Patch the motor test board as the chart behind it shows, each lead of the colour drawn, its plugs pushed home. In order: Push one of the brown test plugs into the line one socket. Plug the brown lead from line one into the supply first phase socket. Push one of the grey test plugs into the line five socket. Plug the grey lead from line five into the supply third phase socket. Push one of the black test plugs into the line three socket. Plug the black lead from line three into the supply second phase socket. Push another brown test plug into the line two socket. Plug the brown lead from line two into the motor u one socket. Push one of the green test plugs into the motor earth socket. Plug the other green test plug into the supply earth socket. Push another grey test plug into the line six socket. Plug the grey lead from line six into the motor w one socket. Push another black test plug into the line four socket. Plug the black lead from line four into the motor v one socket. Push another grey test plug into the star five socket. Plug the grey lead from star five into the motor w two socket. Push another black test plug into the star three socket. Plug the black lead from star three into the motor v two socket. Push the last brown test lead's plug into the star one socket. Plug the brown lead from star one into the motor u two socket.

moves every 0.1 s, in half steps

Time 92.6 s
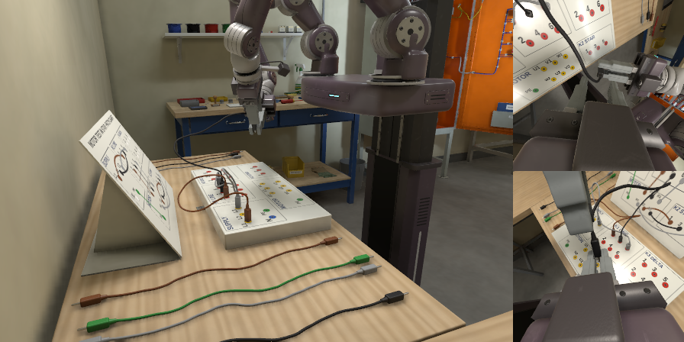C518 R493550492485558420402501519012e485449537 L493537484511582556516443580040e522430453

L500504504
L499512510
L497520518497500499500
L495526522
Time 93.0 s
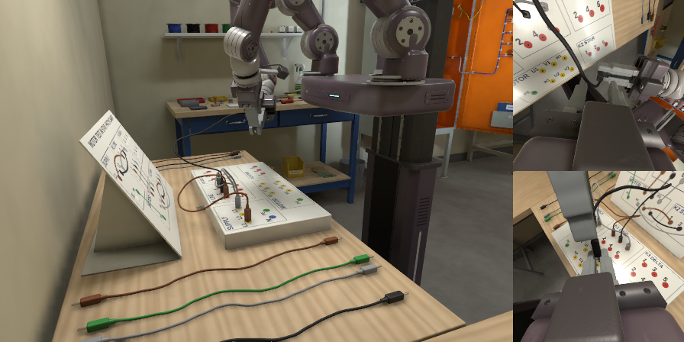C518 R493550492485558420402501519012e485449537 L492540486511582555516443581040e521432455

L495528522
L497524518
L500516512
L502508508
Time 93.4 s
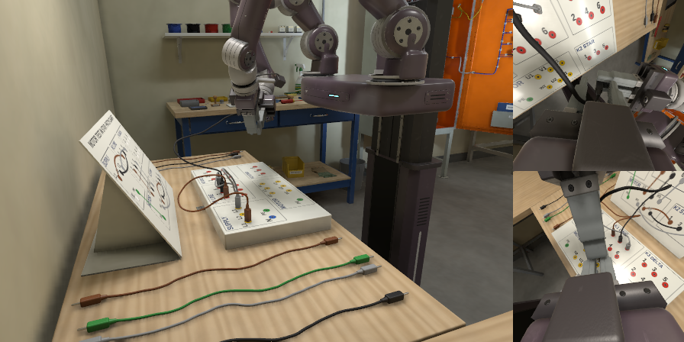C518 R493550492485558420402501519012e485449537 L491545490512583555516444581040e517436457

hold
hold
hold
L502500499500500500460
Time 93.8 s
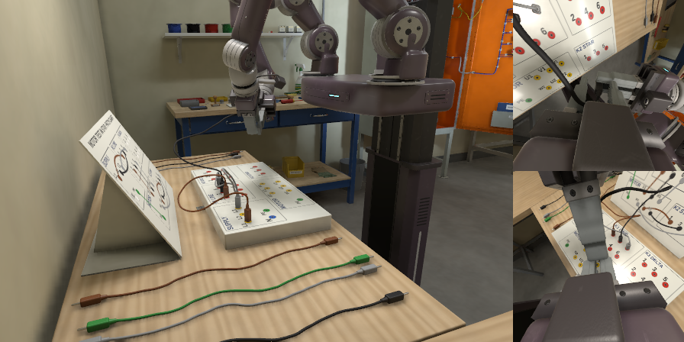C518 R493550492485558420402501519012e485449537 L491545491511583555516444581037e517436458

hold
hold
hold
hold
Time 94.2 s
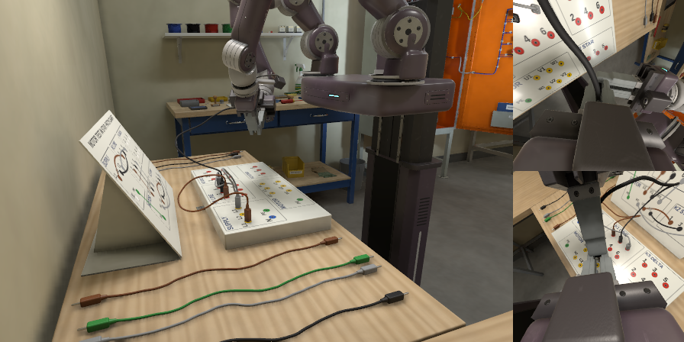C518 R493550492485558420402501519012e484449537 L491545491512582556516443581012e517437457

hold
hold
hold
hold
R503498501500500500518
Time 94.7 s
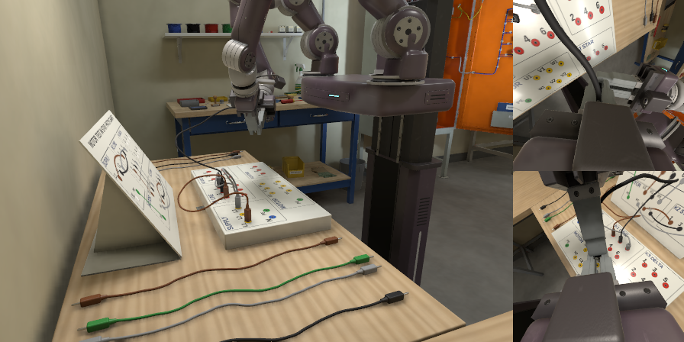C518 R493550492485558420402501519012e484449537 L491545491512582556516443581012e517437457

hold
hold
hold
R502494503
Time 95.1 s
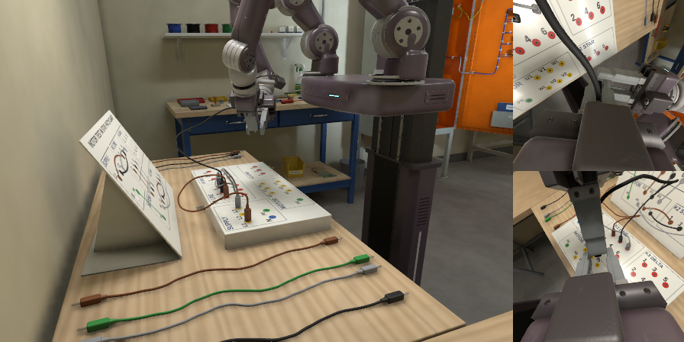C518 R493550492486558420402501519030e484449537 L491546491512583555516444581012e517437458

R505490511
R504484526504500500500 L503500493498500501500
R500480542512500500500 L501502483494500501500
R487482552525502499500 L497506464489500502500
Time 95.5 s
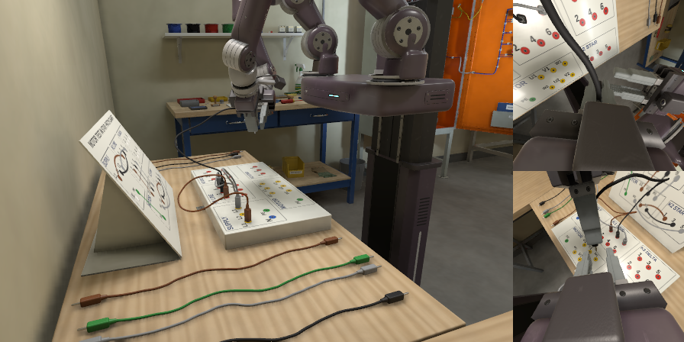C518 R492546499485563423402500519030e487444542 L491546488511584553516446583012e517436457

R475490560541506498500e563418504 L493512443483500503500
R461498563553512498500e579420484 L492518421475500506500
R453504566560520494500e574432471 L490522403469500507500
R453504569562528490500 L489524394466500506500
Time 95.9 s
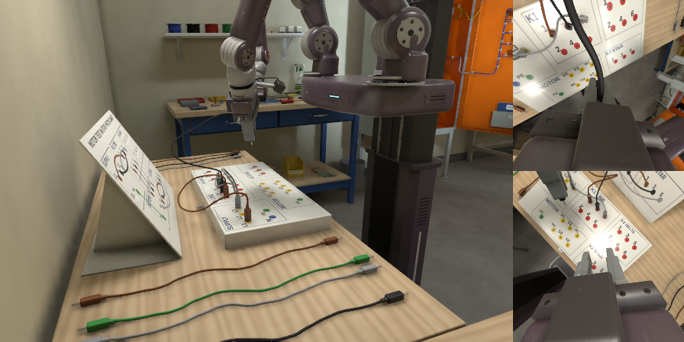C518 R484547513482587454404495528030e500429541 L489550471508592537518462591012e517436452

R456502574558534488500 L487524393466500506500
R459500574553542487500 L485524394466500506500
R461498575547550485500 L485524394466500506500
R467498572538556486500 L487530402468500505500
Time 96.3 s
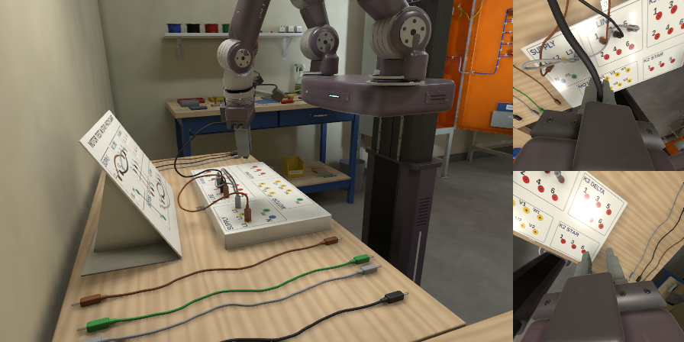C518 R476547526483598489414490550030e505424537 L486555451504598518519481596012e517438446

R470496565527560486500 L490538410471500506500
R471496560515564486500 L493548427477500505500
R471496553504564484500 L493556443483500503500
R473498544493560485500 L496556463488500503500
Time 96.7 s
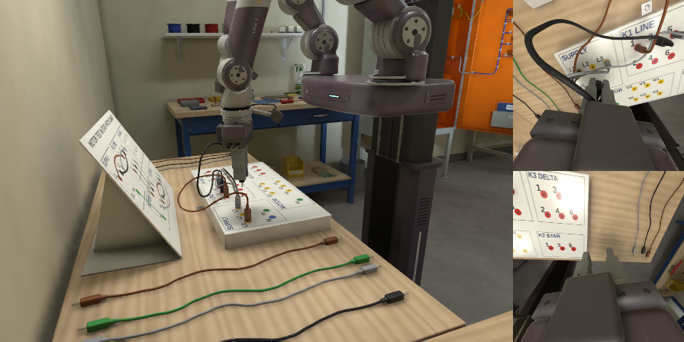C518 R469547540495600506447493584030e498424539 L483567434502600502519498598012e512445441

R476498538489550490500 L498548478
R480498533490534495500 L500536488497500502500
R487498524493520497500 L504524495
R492500514497510499500 L503512498
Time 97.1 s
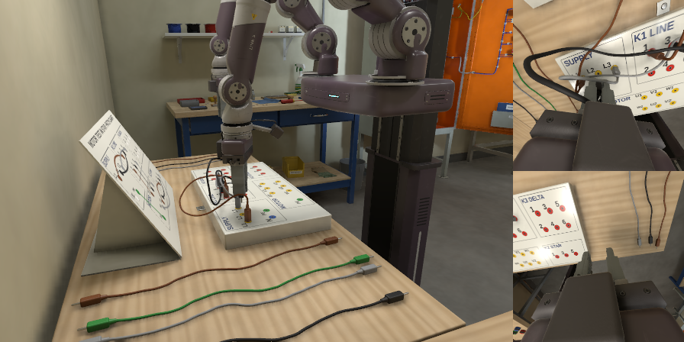C518 R465547546500600500467500594030e495426545 L483574432501600499519500598012e509452439

hold
hold
hold
hold
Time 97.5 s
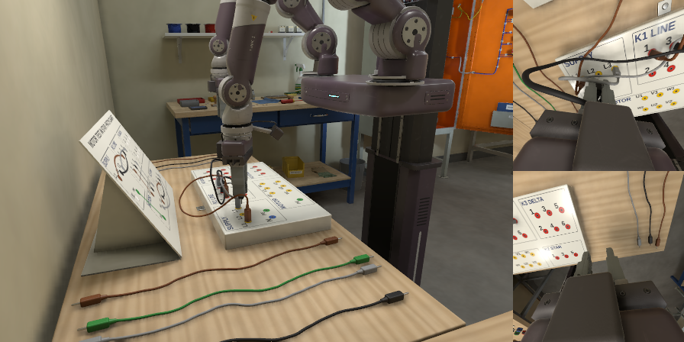C518 R465547546500600500468500595030e495426546 L483574432501600499519500598012e509452439

hold
hold
hold
hold
L504512500
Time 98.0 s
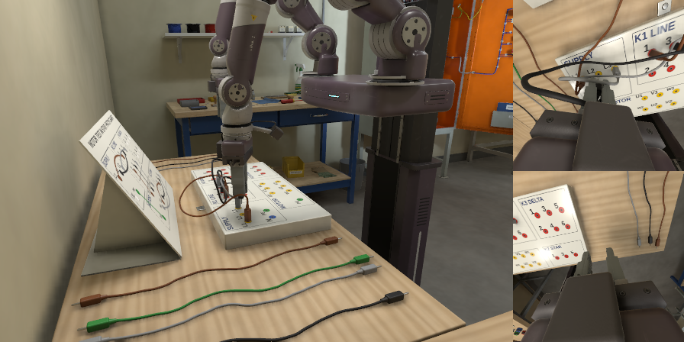C518 R465547546500600500467500595030e495426546 L483574432501600499519500598012e509452439

L507526500498502501500
L506530499
L504524500
L500518500
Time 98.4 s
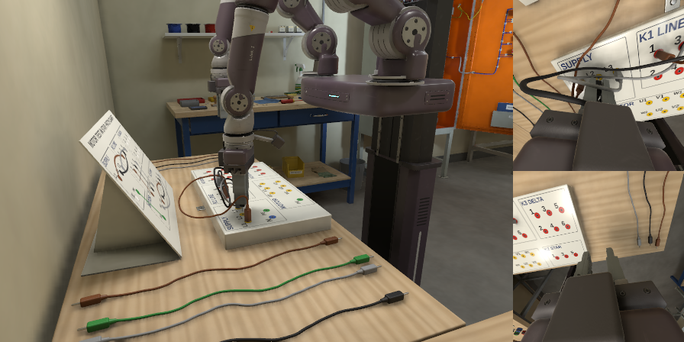C518 R465547546500600500467500595030e495426546 L484579432500600499520501598012e507457438

L498514501
L501510502
L503508501
hold
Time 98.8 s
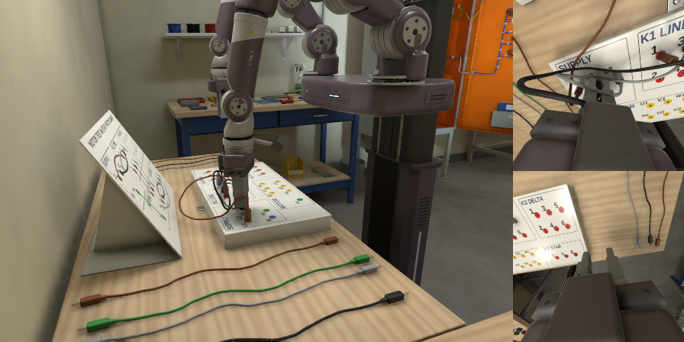C518 R465547546500600500467500595030e495426546 L484581432501600498520501598012e506458439

hold
hold
hold
hold
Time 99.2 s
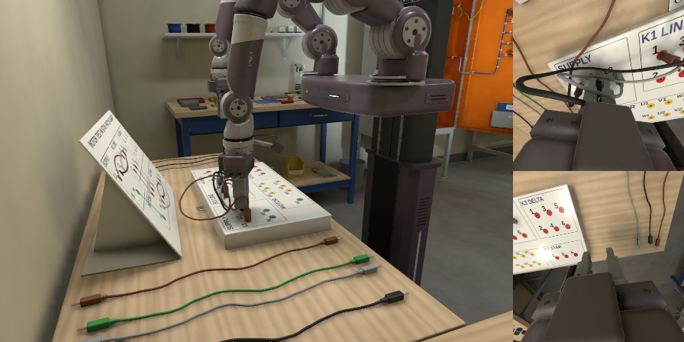C518 R465547546500600500467500595030e494426546 L484582432501600499520501598012e506459438

hold
L502510499
L503518501
L501522502
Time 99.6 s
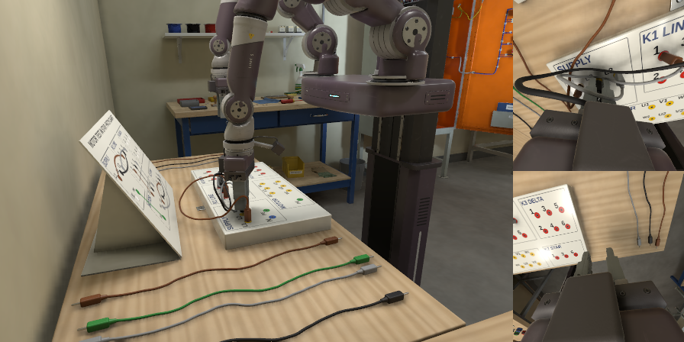C518 R465547546500600500467500595030e494426546 L484583432501600499520501598012e506460438

L501522502
L501522502
L503520501
hold
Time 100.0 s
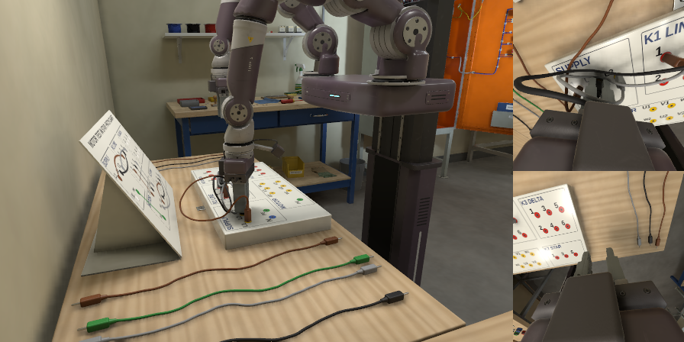C518 R465547546500600500467500595030e494427546 L484584432501600498520501598012e505461438

R500498500
hold
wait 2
L503508501
L503500501
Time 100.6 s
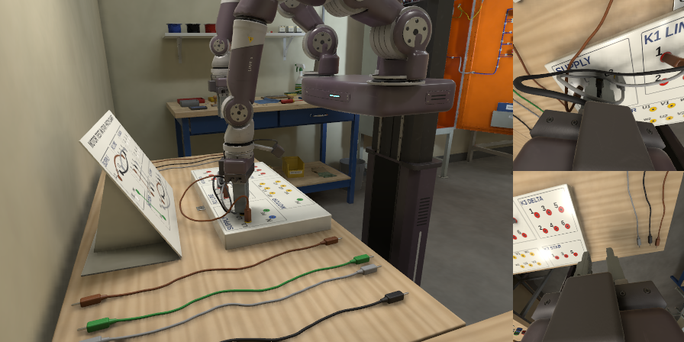C518 R465547546500600500467500595030e494427546 L484584432501600499520501598012e505461438

L503498501
hold
hold
hold
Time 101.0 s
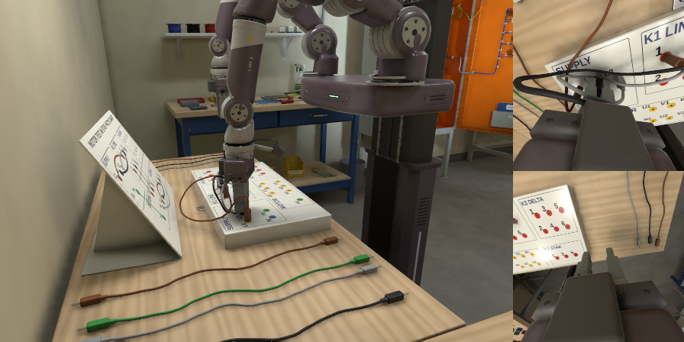C518 R464547546500600500467500595030e495426546 L484584432501600499520501598012e505461438

L503498501500500500512
hold
hold
hold
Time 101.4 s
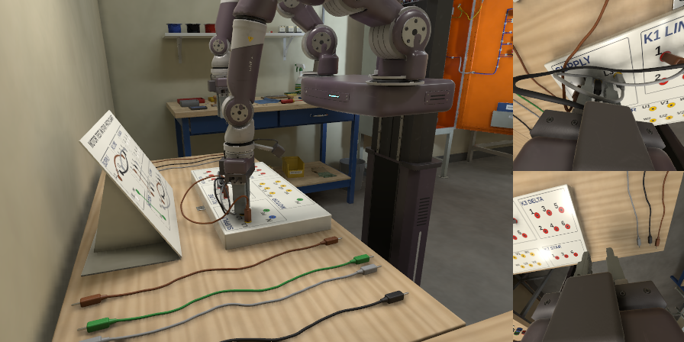C518 R465547546500600500467500595030e495426546 L484584432501600499520501598024e505461438

L500498500
L500488500
L500474500
L502452499
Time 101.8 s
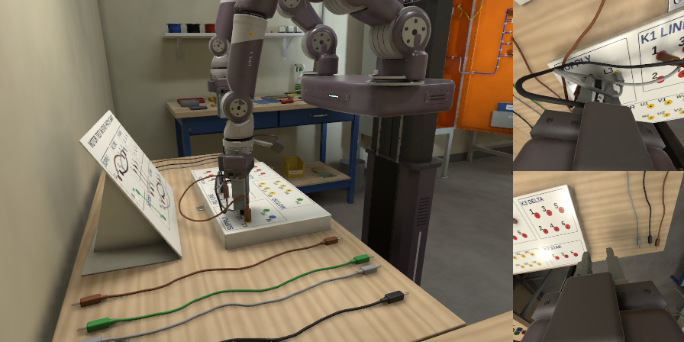C518 R464547546500600500467500595030e495426546 L483581432500600499520501598024e506458439

L503432501
L503414501
L504406500502498499500
L516416495504494500500
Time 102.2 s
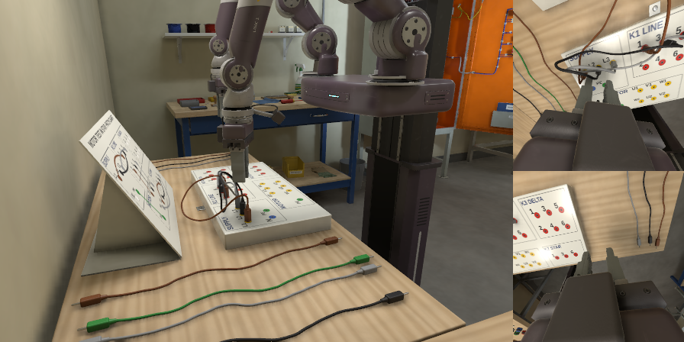C518 R465547546500600500467500595030e495426546 L484563432500600499519501598024e513445440

R502498499 L531436490507488500500
L557468479513478502500
L578496471515470502500
L596520462510464501500
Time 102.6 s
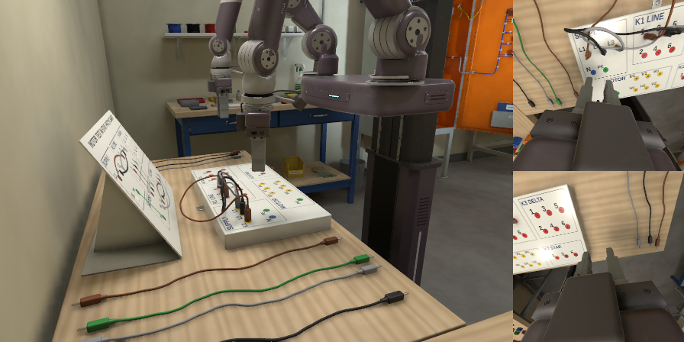C518 R465547546500600500467500595030e495426546 L497558428498600508502492600024e522436435

L605532457503460498500
L607538456491464494500
L607540456482472490500
L596552462481474488500
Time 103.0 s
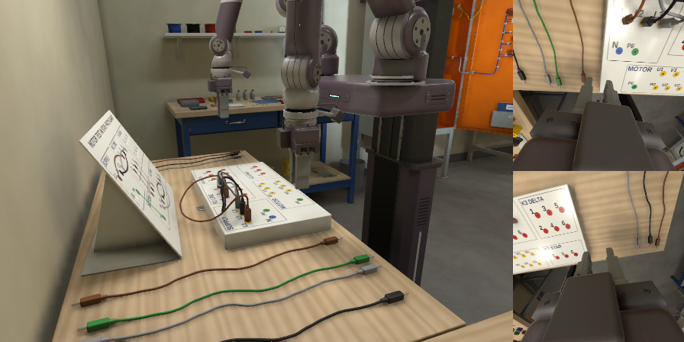C518 R465547546500600500467500595030e495426546 L518566418501600501477499597024e526438424

L585568467483472492500
L569580475492474498500
L546576484500476504500
L531558493503482505500
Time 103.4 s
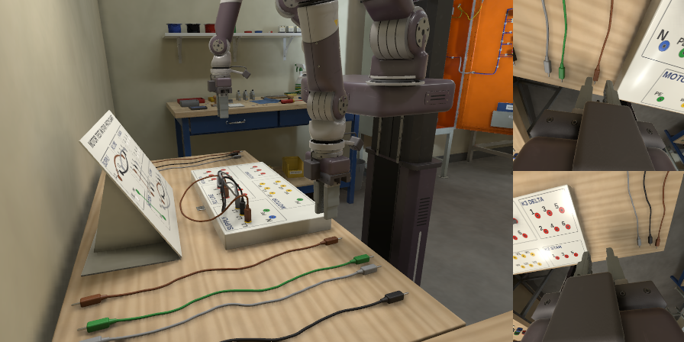C518 R465547546500600500467500595030e495426546 L531581413502600498460502591024e525453411

L518536499502488503500
L507516500
L503504501
hold
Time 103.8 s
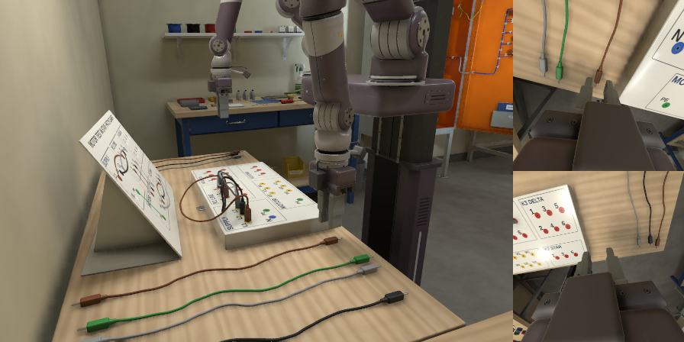C518 R464547546500600500467500595030e495426546 L532585413501600499456501590024e526458408

hold
hold
L509508504500502500500
L516518507501504502500
L522530510501506502500
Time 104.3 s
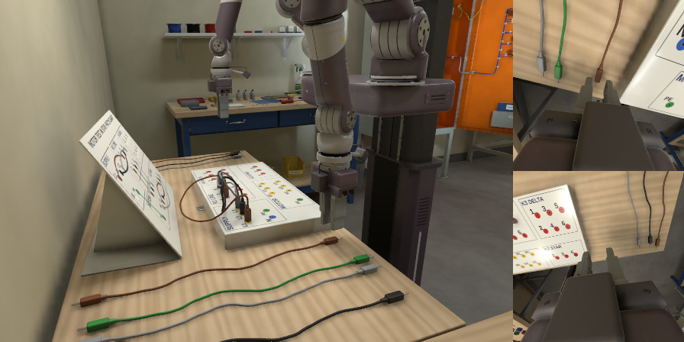C518 R465547546500600500467500595030e495426546 L534587414500600499458501591024e526461407

L525538510500508500500
L519540507500506500500
L509536504
L504526502
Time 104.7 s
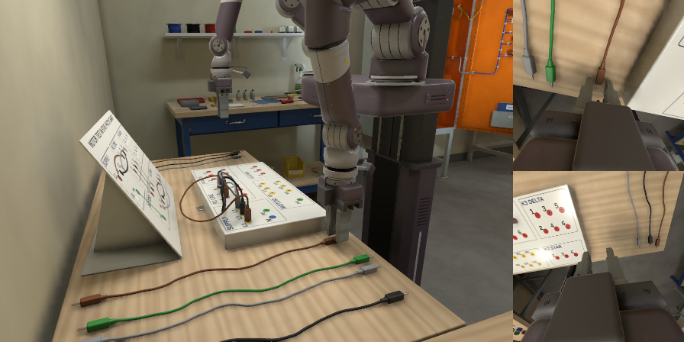C518 R465547546500600500467500595030e495426546 L537595415500600500461500592024e526470404

L503514501
L502506499
hold
hold
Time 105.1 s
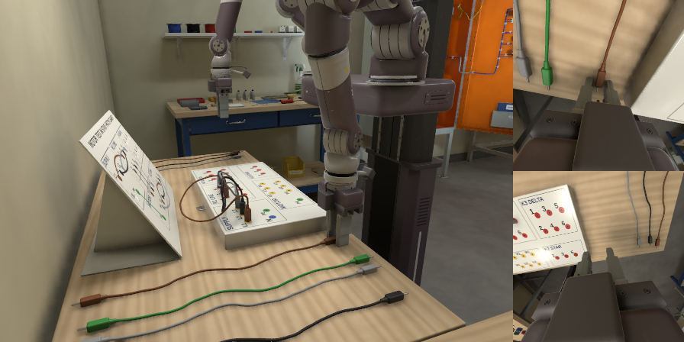C518 R465547546500600500467500595030e495426546 L537597415500600500461500592024e526472403

L503500501500500500476
hold
hold
hold
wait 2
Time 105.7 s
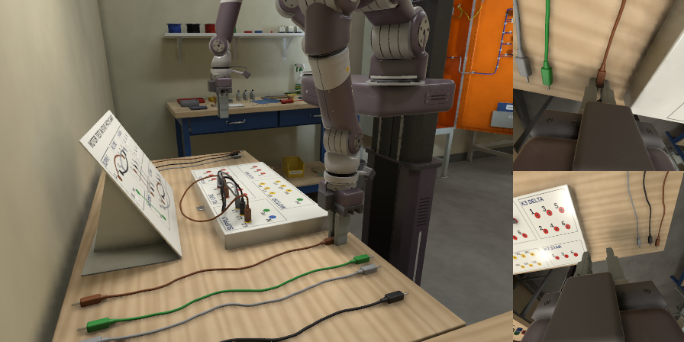C518 R465547546500600500467500595030e495426546 L537597415500600500461500592012e526472403

R506498494499498498510 L500490500
R508496486496496498500 L500476500499502503500
R515492475495494496500 L501452497501502509500
R520488464491492494500 L504432491501504518500
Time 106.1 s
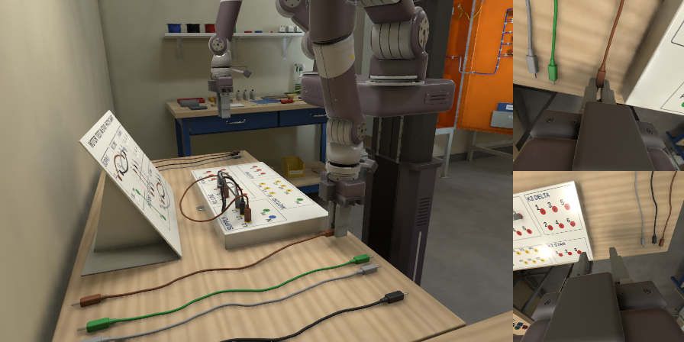C518 R466546542503600497464503593040e495426545 L537590415495600500462498593012e528467403

R526486451489490493500 L506416480502502529500
R529484445488488491500 L511408472503500540500
R532484441488486491500 L514406461504496549500
R530482442486486492500 L516404453500494554500
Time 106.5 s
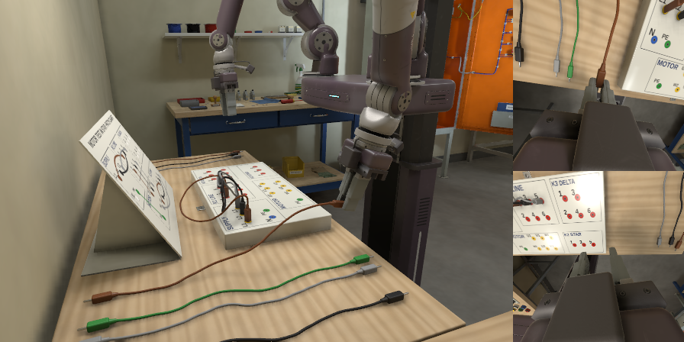C518 R472543530509599490457513589040e498424541 L539571408466594501464486592012e550451396

R528484443486488492500 L518404452497496556500
R528484443485488490500 L518402452494502555500
R528484443485488490500 L519402454489512551500e621456518
R529484445485488490500 L521402454485524544500e595460529
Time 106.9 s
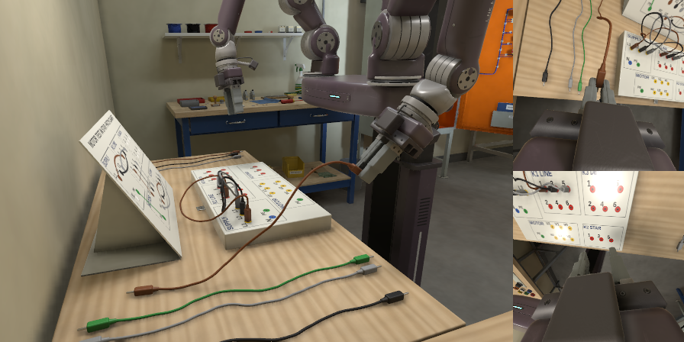C518 R478540518517597481450525583040e500423536 L543551397435576498475481595012e579439395

R528484446487486489500 L523406458480538536500e564462531
R527482444487486489500 L523414465479550527500
R528484443486486492500 L518430480479556515500
R528484443486488492500 L509446499481556507500
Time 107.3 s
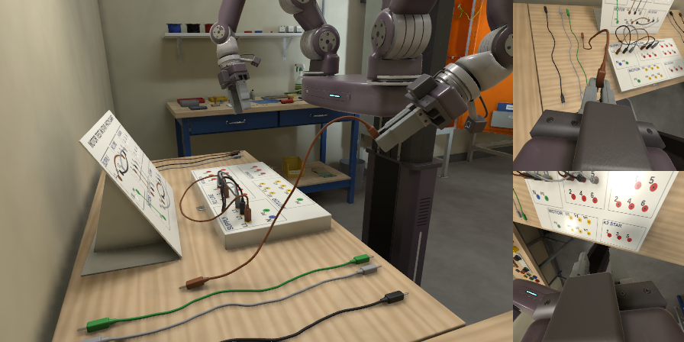C518 R485537506525593475444535575040e502422532 L547535391426565513512494599012e588431402

R529482445485488490500 L488470531486546504500
R528482446485488490500 L468492559492536502500
R528484446485488490500 L450508584497526502500
R528484446487486489500 L440518602500520504500
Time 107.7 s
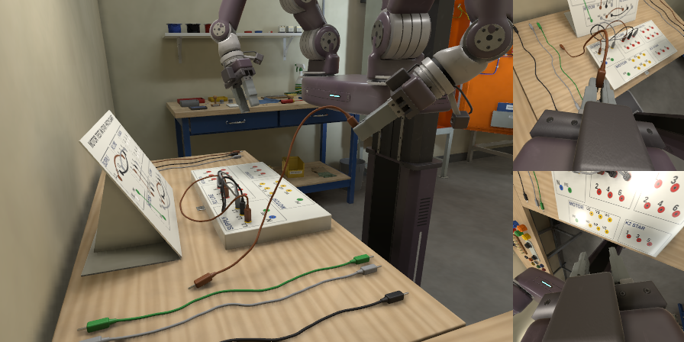C518 R491533494534589469441546566040e503422527 L539534405429565528536499593012e581429404

R529482447487486489500 L436524610500518504500
R529482447485488490500e499504487 L436526610502518503500e433526498
R525488449486490492500e499504487 L437524608502518503500e425532511
R522494456489492493500e499506487 L437524608503516505500e416536516
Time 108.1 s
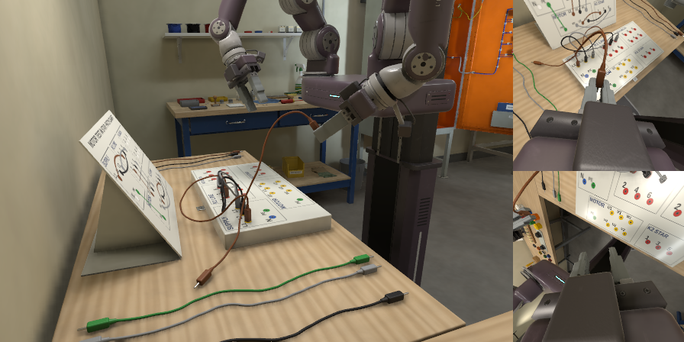C518 R496531483542583464439555557040e504423523 L525540427432563538548499588012e567434403

R516504465492494495500e493512476 L437524608503516505500
R510512470496496498500 L438524610503516505500
R506520475 L437526608500516504500
R506522480 L438526606500516504500
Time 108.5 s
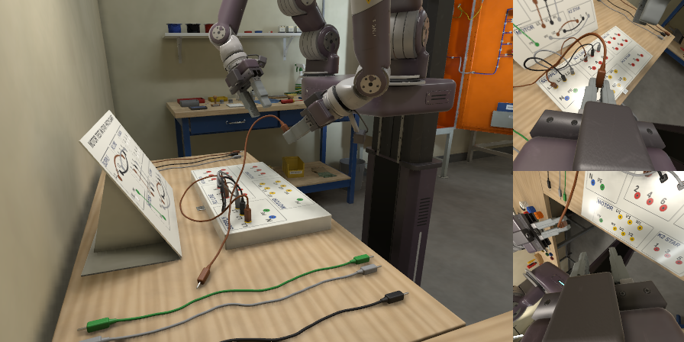C518 R498533477544582464438557554040e502426517 L513545447435560546557499582012e544442410

R504520484 L444522597500516504500
R503516486 L455518584500512504500
R504510491 L468512559502508503500
R504506495 L482506536502506503500
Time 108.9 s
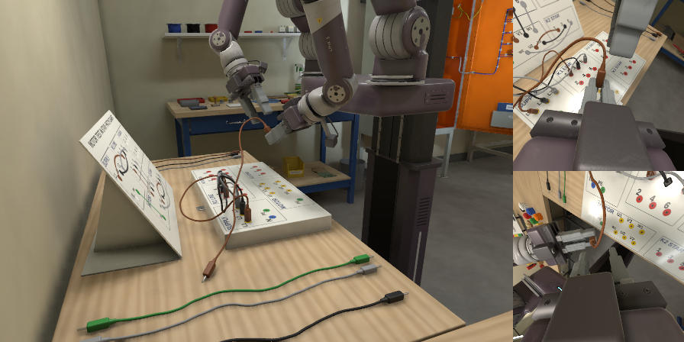C518 R499537473544582464438557554040e501429514 L502549465438558553565500576012e527448425

L492502517
R503500498 L497500507
hold
hold
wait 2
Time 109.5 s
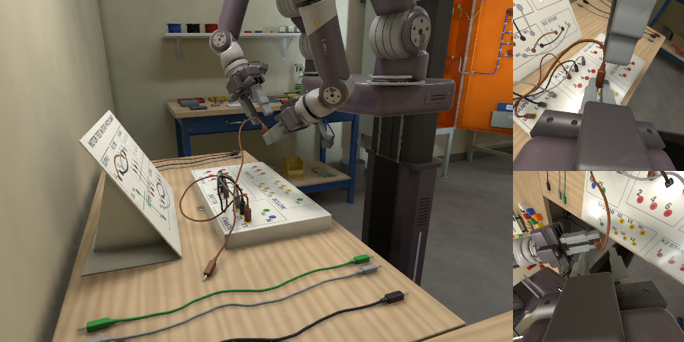C518 R499538473544582464438557554040e501429514 L501549466438557554566500575012e525449428

hold
R502498503
L499498503
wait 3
R502504496
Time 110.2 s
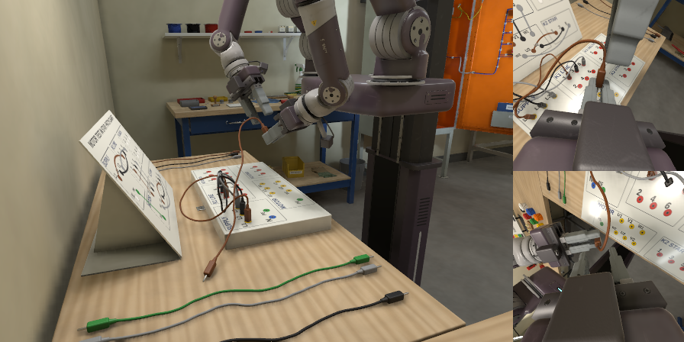C518 R499537473544582464438557554040e501429514 L501549466438557554566500575012e524449428

R504510491
R505520485
R506528480
R509528480
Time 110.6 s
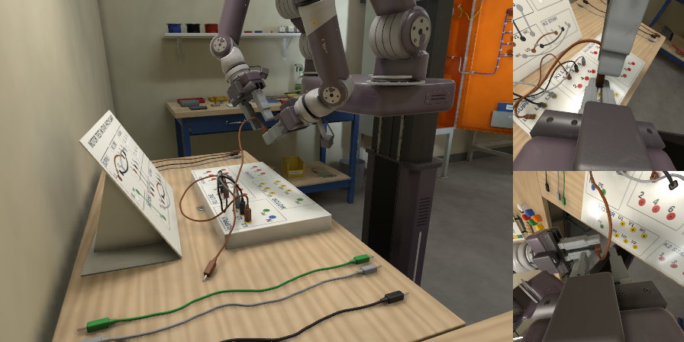C518 R499541470544582464438557554040e499433510 L501549466438557554566500575012e524449428

R510522485
R506514491
R505508497
R504502500
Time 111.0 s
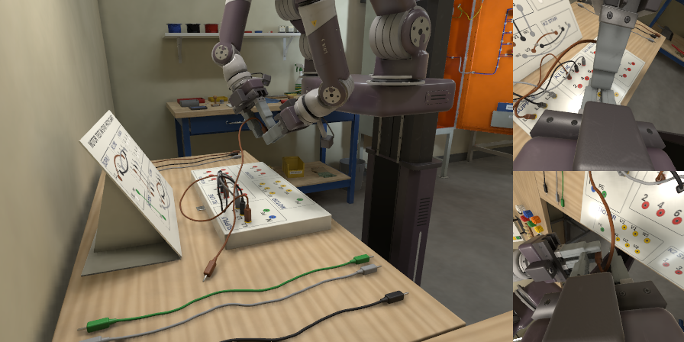C518 R501546467544582464438557554040e498435507 L501549466438557554566500575012e524449428

hold
hold
R501498502500502500460
hold
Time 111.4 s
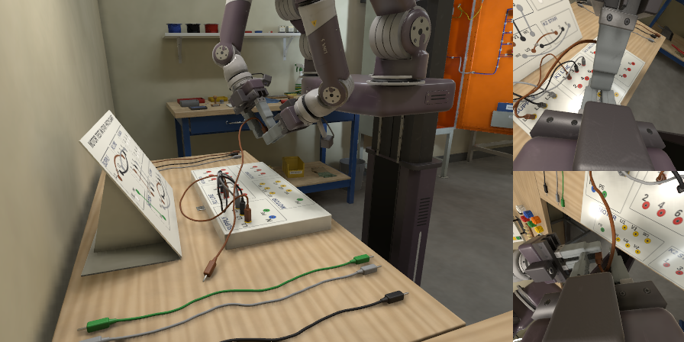C518 R501546467544582463439557554032e499435507 L501549466438557554566500575012e524449428

hold
hold
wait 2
L501500502500500500518
hold
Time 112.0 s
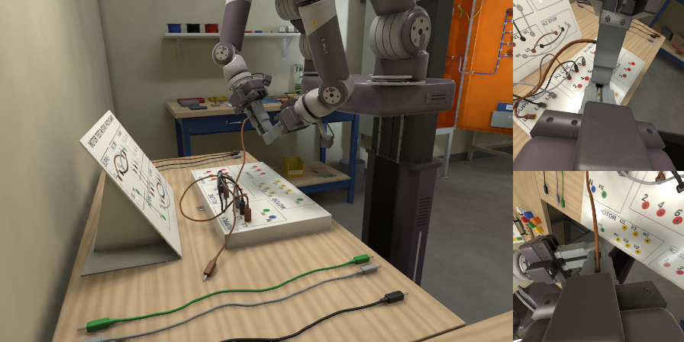C518 R501546467544582463439557555012e499435507 L501549466438557554566500575023e524449428

hold
L504498502
L506494499
L512490493
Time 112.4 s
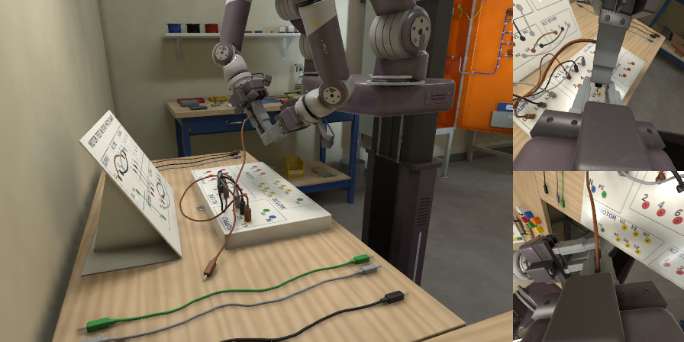C518 R501546467544582463439557555012e499435507 L501549466438557554566500575030e525449428

R498502501502498503500 L517484482495502499500
R493508500507498508500 L523478472487504498500
R482520497517498513500 L518480461477508500500
R467534496528496523500 L509488453462514500500
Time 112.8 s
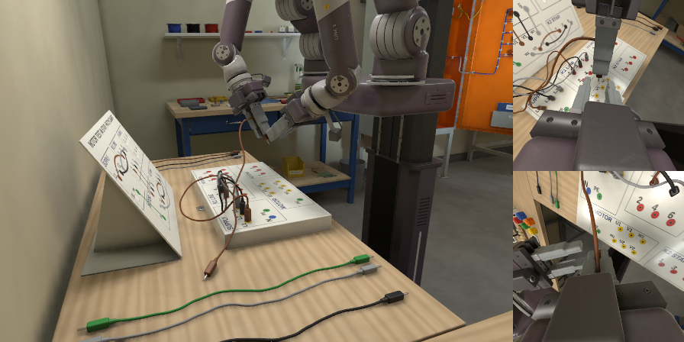C518 R499548467541586469435551557012e499436506 L505545460440562550568507573030e532441425

R455550495535496535500 L497498445450518498500
R446562493536498544500 L486504443441522496500
R448568492532500544500 L480508437436524492500
R459572494526502538500 L476510430434522488500
